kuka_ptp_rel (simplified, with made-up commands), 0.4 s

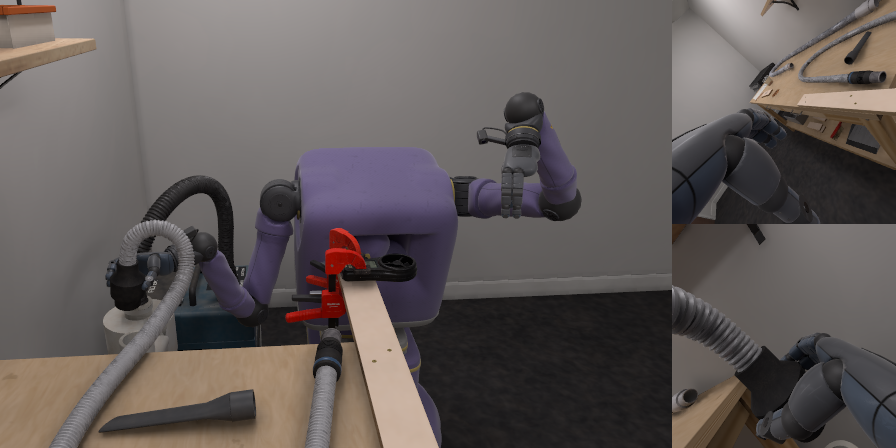R joints 25 12 45 140 -5 -70 83, 459 -581 927, 94 -25 -22, -23 -97 11, 61, tips 16 4 106, 26 81 107, 7 81 107. L joints 119 28 -45 86 67 -103 24, 622 171 1135, 19 1 -98, -91 39 -17, 83, tips 17 11 104, 26 -92 107, 7 -92 107. Torso joints 143. Camera 1590 -270 1491, -93 11 -36, 11 99 1

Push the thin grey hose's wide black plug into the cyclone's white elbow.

R: PTP_REL {A1 -3.93, A2 -3.15, A3 -0.53, A4 -0.24, A5 -3.19, A6 4.24, A7 7.75}
R: GRIP(46.6)
L: PTP_REL {A1 -0.06, A2 0.02, A3 -0.01, A4 0.01, A5 -0.01, A6 0.04, A7 -0.01}
